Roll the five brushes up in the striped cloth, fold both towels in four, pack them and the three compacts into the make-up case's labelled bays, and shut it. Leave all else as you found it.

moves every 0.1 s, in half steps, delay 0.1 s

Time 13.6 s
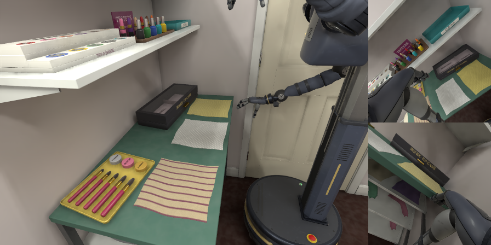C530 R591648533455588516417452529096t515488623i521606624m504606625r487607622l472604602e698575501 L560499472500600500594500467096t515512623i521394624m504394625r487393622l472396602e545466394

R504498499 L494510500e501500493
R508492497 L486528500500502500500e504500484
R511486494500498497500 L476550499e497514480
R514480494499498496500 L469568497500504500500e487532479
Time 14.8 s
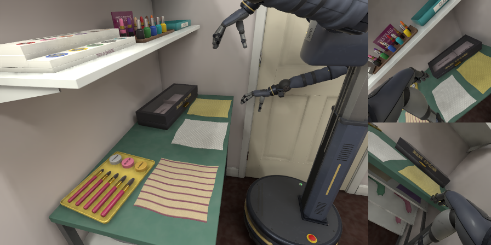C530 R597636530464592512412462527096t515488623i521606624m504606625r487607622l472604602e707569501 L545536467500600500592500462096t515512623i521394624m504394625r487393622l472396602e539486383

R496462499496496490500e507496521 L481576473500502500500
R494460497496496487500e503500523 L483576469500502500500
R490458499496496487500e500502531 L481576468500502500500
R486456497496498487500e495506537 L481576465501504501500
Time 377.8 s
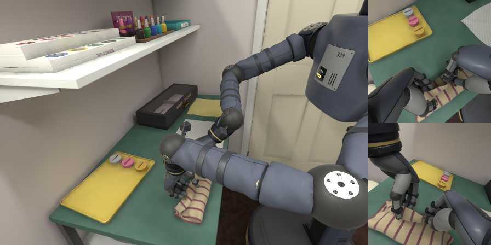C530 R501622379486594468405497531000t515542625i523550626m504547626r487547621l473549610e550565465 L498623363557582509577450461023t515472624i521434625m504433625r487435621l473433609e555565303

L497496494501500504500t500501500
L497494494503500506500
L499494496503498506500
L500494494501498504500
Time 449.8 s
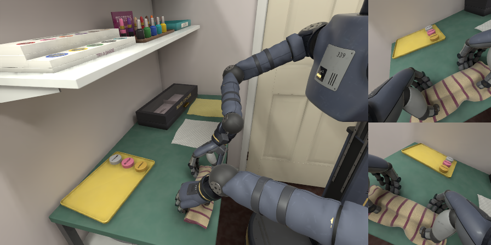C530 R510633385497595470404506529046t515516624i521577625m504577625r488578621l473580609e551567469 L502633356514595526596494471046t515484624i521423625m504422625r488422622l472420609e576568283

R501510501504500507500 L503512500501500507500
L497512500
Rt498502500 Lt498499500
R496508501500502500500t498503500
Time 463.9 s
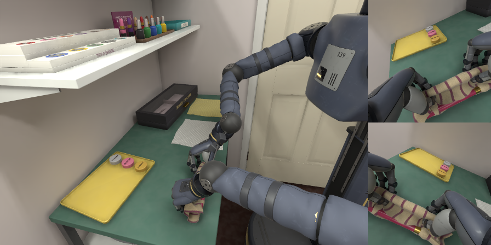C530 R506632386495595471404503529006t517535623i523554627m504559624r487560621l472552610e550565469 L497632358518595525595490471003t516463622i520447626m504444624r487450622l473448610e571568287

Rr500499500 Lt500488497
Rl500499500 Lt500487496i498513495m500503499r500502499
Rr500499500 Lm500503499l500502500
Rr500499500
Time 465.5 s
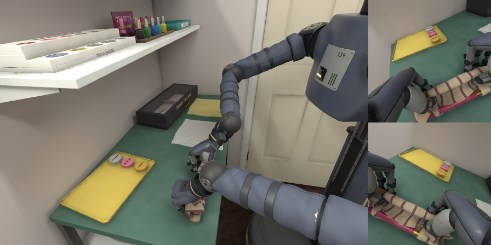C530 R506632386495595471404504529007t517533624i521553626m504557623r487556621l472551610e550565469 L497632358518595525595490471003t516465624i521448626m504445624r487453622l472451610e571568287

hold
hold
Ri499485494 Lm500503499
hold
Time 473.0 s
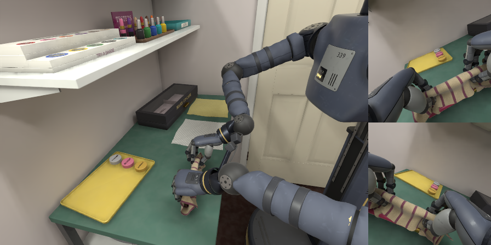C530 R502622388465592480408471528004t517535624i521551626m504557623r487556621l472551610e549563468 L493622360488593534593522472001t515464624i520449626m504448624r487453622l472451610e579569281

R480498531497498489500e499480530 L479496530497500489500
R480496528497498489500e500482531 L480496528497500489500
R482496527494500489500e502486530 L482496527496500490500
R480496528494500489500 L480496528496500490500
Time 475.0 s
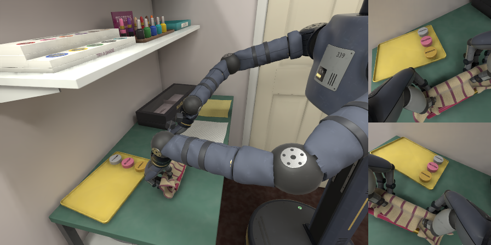C530 R484629408515592464408526528004t517535624i521551626m504557623r487556621l472551610e549556479 L476630380538590519591467473000t515464624i520450625m504448624r487453622l472451610e547567320

R492508503497500492500 L489510503497500492500
R490510504497500492500 L489510503497502492500
R490510504497500492500 L490510504497500492500
R494506503
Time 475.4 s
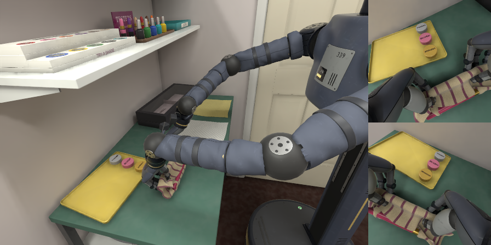C530 R482631409521590463410533527004t517535624i521551626m504557623r487557621l472551610e549557477 L474632381544588518588461473000t515464624i520450625m504448624r487453622l472451610e545566328

R497502500
Lm500502499
R500500500
hold
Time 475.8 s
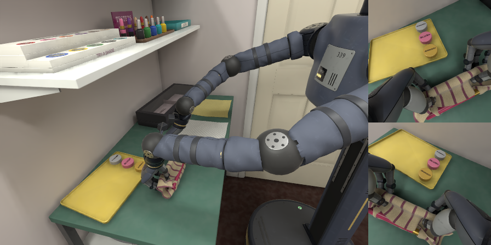C530 R482632409523590462410534527004t517535624i521551626m504557623r487557621l472551610e549558476 L474632381545588517588460474000t514464623i520450625m504448624r487453622l472451610e544565331

hold
hold
hold
hold
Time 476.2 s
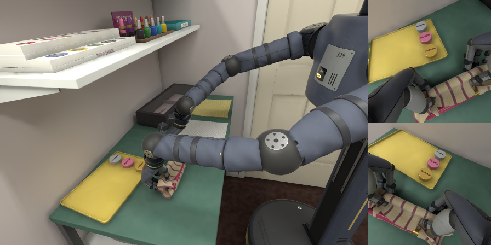C530 R482632409523590462410534527004t517535624i521551626m504557623r487557621l472551610e549558476 L474632381545588517588460474000t514464623i520450625m504448624r487453622l472451610e544565331

hold
hold
hold
hold
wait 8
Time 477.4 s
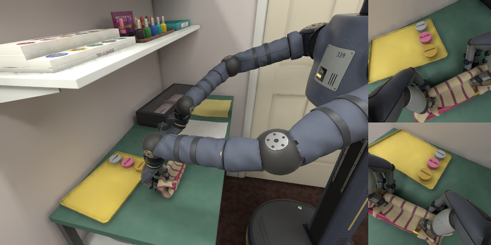C530 R482632409523590462410534527004t517535624i521551626m504557623r487557621l472551610e549558476 L474632381545588517588460474000t514464623i520450625m504448624r487453622l472451610e544565331

hold
hold
hold
hold
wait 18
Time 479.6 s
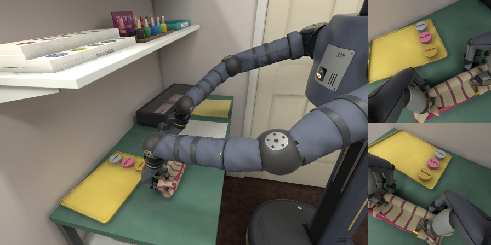C530 R482632409523590462410534527004t517535624i521551626m504557623r487557621l472551610e549558476 L474632381545588517588460474000t514464623i520450625m504448624r487453622l472451610e544565331

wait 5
R503494500501500501500 L504494499500502503500
R507488499501500504500 L508488497
R510486496501500504500 L510486496501500504500
R511486497501500504500 L510486496501500504500
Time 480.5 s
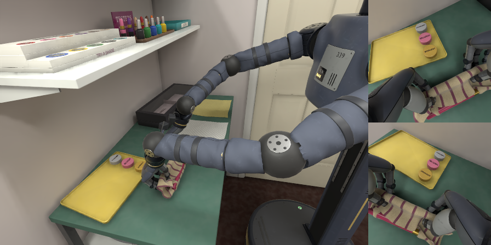C530 R483630409521590463409532528004t517535624i521551626m504557623r487556621l472551610e549557477 L475631381544588517588461473000t514464623i520450625m504448624r487453622l472451610e545566327

R513490496501500504500 L513490496501500504500e504496470
R513496496501498504500 L514496494501500504500
R514500494501498504500 L514500494501500504500
R514500494501500504500 L514502494501500504500
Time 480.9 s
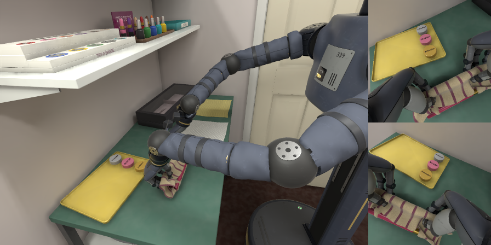C530 R485629408519591464409530528004t517535624i521551626m504557623r487556621l472551610e549556479 L477629380541590518590465473000t514464623i520450625m504448624r487453622l472451610e546565322

R511504497500500503500e500496506 L511504497
R508508497 L507508499
R506512500 L504512499
R507514499 L504512499
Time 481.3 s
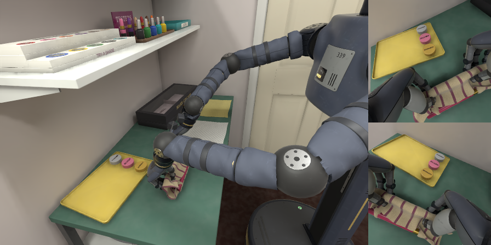C530 R487630407516592464408527528004t517535624i521551626m504557623r487556621l472551610e549556480 L479630379539590518590467473000t514464623i520450625m504448624r487453622l472451610e548567318

L504508499
Rr501499500
hold
hold
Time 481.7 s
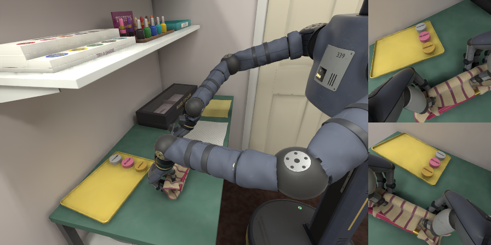C530 R488631407517592464408528528004t517535624i521551626m504557623r488557621l472551610e549557480 L479632379539590518590466473000t514464623i520450625m504447624r487453622l472451610e548567318

hold
hold
hold
hold
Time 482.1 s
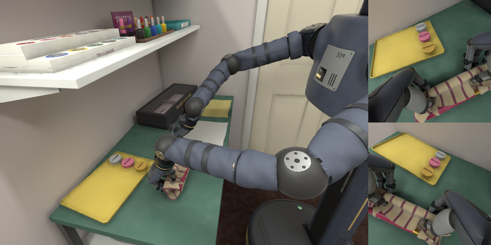C530 R488631407517592464408528528004t517535624i521551626m504557623r488558621l472551610e549557480 L479632379539590518590466473000t514464623i520450625m504447624r487453622l472451610e548567318

hold
hold
hold
hold
hold
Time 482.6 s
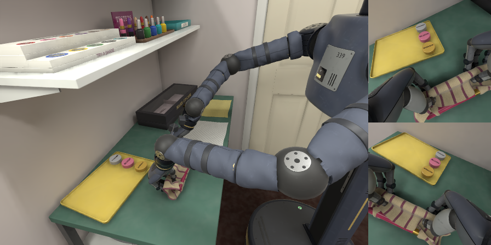C530 R488631407517592464408528528004t517535624i521551626m504557623r488558621l472551610e549557480 L479632379539590518590466473000t514464623i520450625m504447624r487453622l472451610e548567318

hold
hold
hold
hold
hold
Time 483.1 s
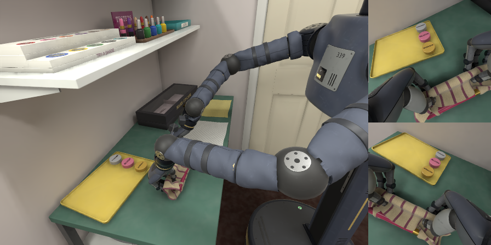C530 R488631407517592464408528528004t517535624i521551626m504557623r488558622l472551610e549557480 L479632379539590518590466473000t514464623i520450625m504447624r487453622l472451610e548567318

hold
hold
hold
hold
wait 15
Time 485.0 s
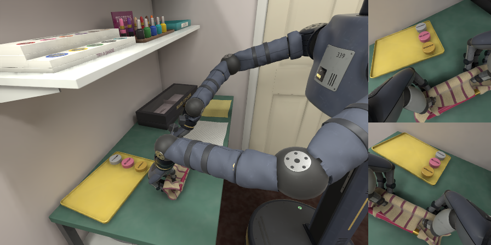C530 R488631407517592464408528528004t517535624i521551626m504557623r488558622l472551610e549557480 L479632379539590518590466473000t514464623i520450625m504447624r487453622l472451610e548567318

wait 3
R503500500503500511500 L503500500504500510500
R504500499507500521500 L504500499507500521500
R506498497509500525500 L506498497509500525500
R506498497509500525500 L506498497509500525500
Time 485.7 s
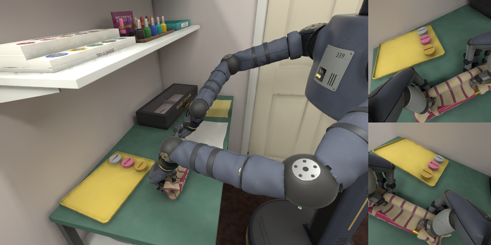C530 R488631407508594467406518528004t517535624i521551626m504557623r488558622l472551610e550557480 L480632379530593521593476472001t514464623i520450625m504447624r487453622l472451610e550569314

R506500500506500525500 L504500499507500527500
R503500500506500525500 L504502499507500524500
R503500500504500516500 L503500500
L501502501501500504500
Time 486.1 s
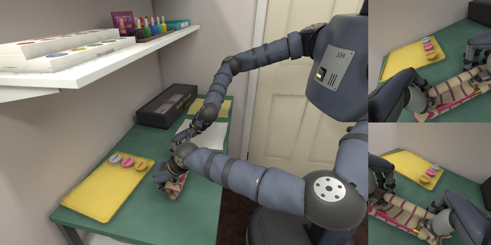C530 R488631407491596472404499529004t517535624i521551626m504557623r488558622l472551610e551559482 L480632378514595527596494471001t514464623i520450626m504447624r487453622l472451610e556572307

hold
L500502500
hold
Rt500513496i499489496m500501501r500500499l500501500
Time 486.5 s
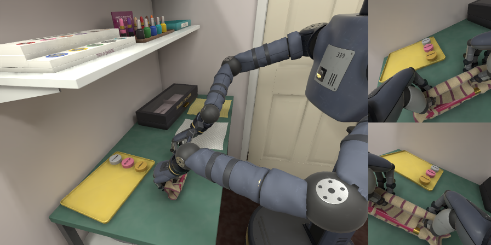C530 R488631407490596472404498529004t517535624i521551626m504557623r488558622l472551610e551560482 L480632379513595527596495471001t515464623i520450626m504447624r487453622l472451610e557572306

R496500501499500496500t499499500i500505501m500511503r499509501l498512503e496492496
R492500503497502494500t499479501i501528502m500522502r499524501l497528502e496490496
R492500503t499469501i500535500m500526501r500529501l500531500
R494500503500502500500t499470500i500531499l501524498
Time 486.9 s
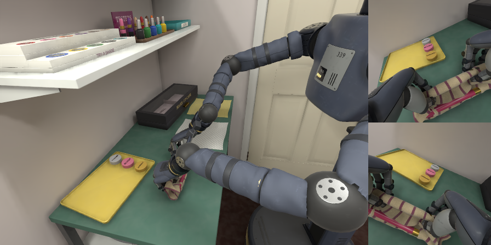C530 R487631407492595471404501530026t516527624i522563629m504572626r487573623l469569613e551559481 L480632379513595527596495471001t515464623i520450626m504447624r487453622l472451610e557572306

R496500501501502501500t499480499i499518496m500513499r500512499l501514497
R497496500501502504500t499487498l502509498
R499492499500504508500r500502499l502506498
R503486497500506511500m500501500
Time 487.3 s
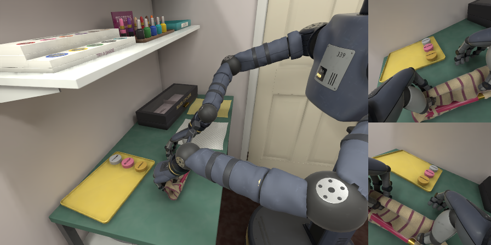C530 R486630407489595472405498532074t515500624i521589626m504589625r487590622l472590609e551559481 L480632379513595527596495471001t515464623i520450626m504447624r487453622l472451610e557572306

R504484496500506514500
R504484493499506516500t500499500
R504486490497508517500t501501500
R504486487497508520500t501505501
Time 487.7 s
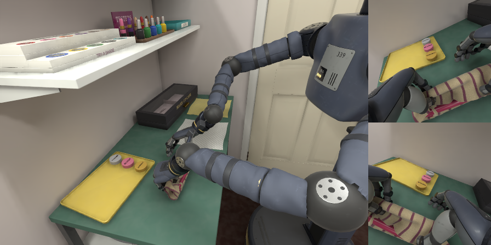C530 R487627406476593472408488536076t515498623i521589625m504589625r488590621l473591609e552561481 L480632379513595527596495471001t515464623i520450626m504447624r487453622l472451610e557572306

R504484484497508520500t500505501
R504486484497508520500t500505501e499510484
R504486484497510520500
R503488483496510518500
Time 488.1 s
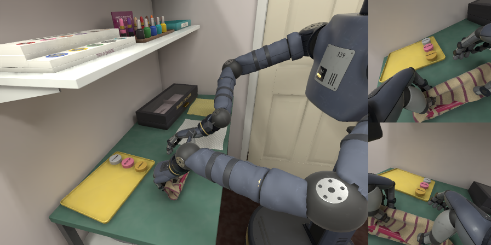C530 R487623403461588473413475543070t515504624i521589625m504589625r488590621l473591609e552563479 L480632379513595527596495471001t515464623i520450626m504447624r487453622l472451610e557572306

R500492475496508518500
R496494470497508517500
R496496467499508516500
R496496467499508518500
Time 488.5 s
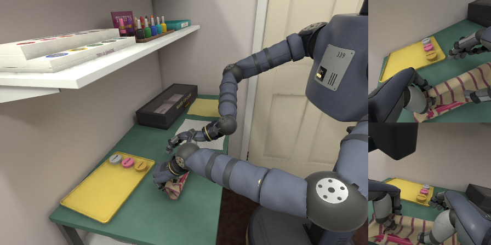C530 R486622398450582473419467548070t515504624i521589625m504589625r488590621l473591609e552567474 L480632379513595527596495471001t515464623i520450626m504447624r487453622l472451610e557572306

R498498467499508518500e500514455
R498498470499508516500
R496502476499506510500
R496508482500502506500
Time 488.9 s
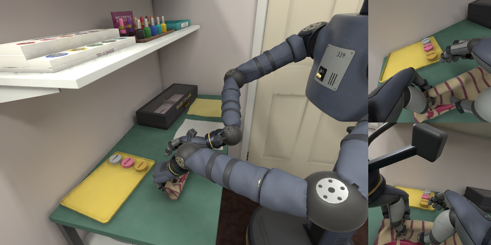C530 R485621391439576475426458552070t515504624i521589625m504589625r488590621l473591609e552570465 L480632379513595527596495471001t515464623i520450626m504447624r487453622l472451610e557572306

R497508483501502504500
R499508484
R498508482501502504500
R499506484
